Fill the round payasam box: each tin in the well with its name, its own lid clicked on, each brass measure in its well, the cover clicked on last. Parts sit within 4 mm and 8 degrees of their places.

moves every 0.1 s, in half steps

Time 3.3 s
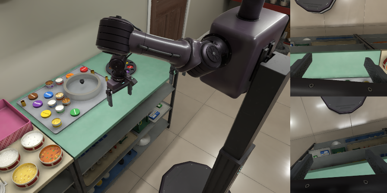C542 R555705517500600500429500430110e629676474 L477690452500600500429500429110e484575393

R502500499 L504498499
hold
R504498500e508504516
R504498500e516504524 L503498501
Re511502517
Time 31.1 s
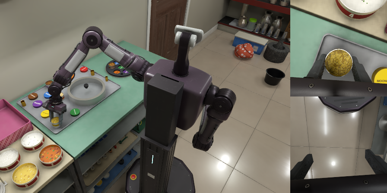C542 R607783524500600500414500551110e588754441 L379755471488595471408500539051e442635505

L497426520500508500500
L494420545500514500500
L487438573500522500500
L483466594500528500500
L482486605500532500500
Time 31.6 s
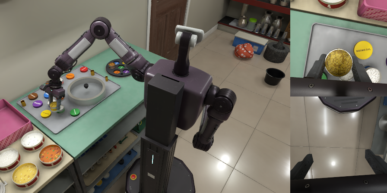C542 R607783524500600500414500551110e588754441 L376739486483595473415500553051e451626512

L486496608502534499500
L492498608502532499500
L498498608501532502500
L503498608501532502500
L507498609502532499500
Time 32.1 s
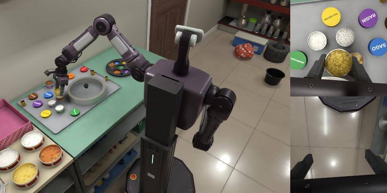C542 R607783524500600500414500551110e588754441 L374739520475595480439500579051e455626522

L511498607502534499500e514506537
L517498605502532499500
L523498605500532500500
L527498605500532500500
L531498604502532499500
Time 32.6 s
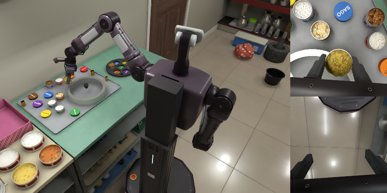C542 R607783524500600500414500551110e588754441 L380739551471595489466501594051e460627532

L537496602502532499500
L542496599501532502500
L546498598501532502500e524504534
L552498596502532499500e523504532
L557498592502530499500e523504527
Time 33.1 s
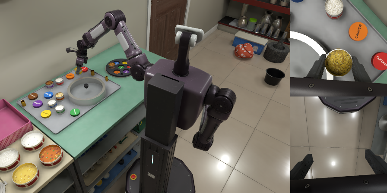C542 R607783524500600500414500551110e588754440 L391739576469595498493500600051e466627540

L560498589500530500500e525506527
L563496587500532500500e525506527
L569496585502532499500e518504519
L574498581502530499500e500504506
L576498576500530500500e489506500
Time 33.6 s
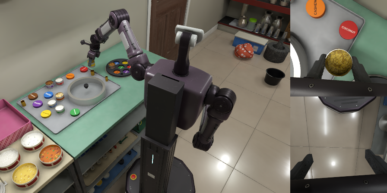C542 R607783524500600500414500551110e588754440 L411739603470595508526500597051e471628545

L578496575500530500500e486510503
L583496571502532499500e487514505
L586498568502532499500e486518508
L591498564502530499500e486522514
L591496559500530500500e487524518
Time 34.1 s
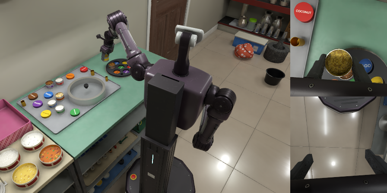C542 R607783524500600500414500551110e588754440 L435739623474595517553500585051e467631546

L594496554500530500500e498522522
L597498551500530500500e508522527
L600502548502530499500e518520530
L598510544502528499500e517524534
L585530536500524500500e519532540
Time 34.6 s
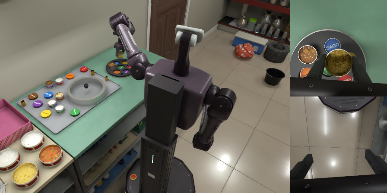C542 R608783524500600500414500551110e588754440 L462741637479595523575500567051e470636553

L564552527500520500500e524536540
L538554515501512497500
L517540504
L504520499502502499500
hold
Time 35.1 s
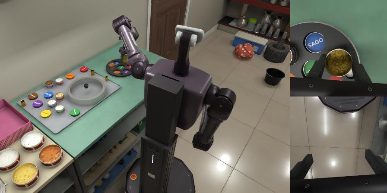C542 R607783524500600500414500551110e588754440 L468752641482595525580500560051e473643559

L500496496
hold
hold
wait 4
L501502497
L499508498
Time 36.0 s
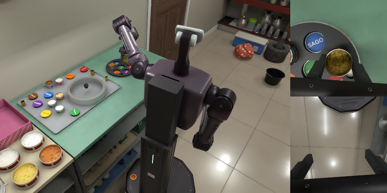C542 R607783524500600500414500551110e588754440 L468752641482595525580500560051e473644559

L499512498
L501512497
L500512496
L500510496
L501510497
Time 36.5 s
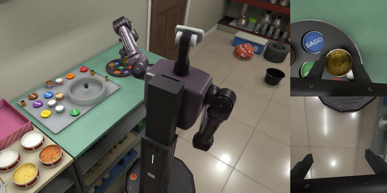C542 R607783524500600500414500551110e588754440 L468756641482595525580500560051e473646561

L501508497500500500510
L501502497500500500507
hold
hold
hold
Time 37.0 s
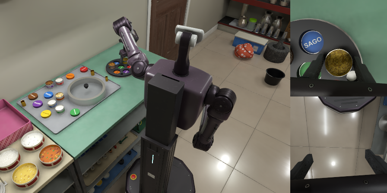C542 R607783524500600500414500551110e588754440 L468758641482595525580500560061e473646561

hold
hold
hold
L500474496
L500446496
L500418496
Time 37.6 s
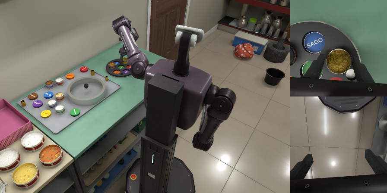C542 R607784524500600500414500551110e588754440 L468754641482595525580500560058e472643559

L493406494500500500510
L468424478500494500500
L437454458498490501500
L417480446498488501500
L411494442500486500500
